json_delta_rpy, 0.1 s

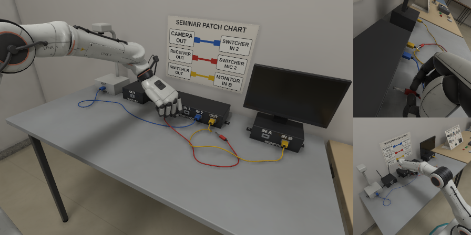R 779 -87 23, 21 2 -98, -1 -100 -2, 0, tips 25 52 154, 27 81 156, 9 64 89, -14 61 79, -31 60 72. Base. Camera 155 -515 467, 73 45 -51, 56 -83 6

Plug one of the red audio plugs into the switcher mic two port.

{"arm": {"position": {"x": 3.5, "y": 0.6, "z": 0.5}}}
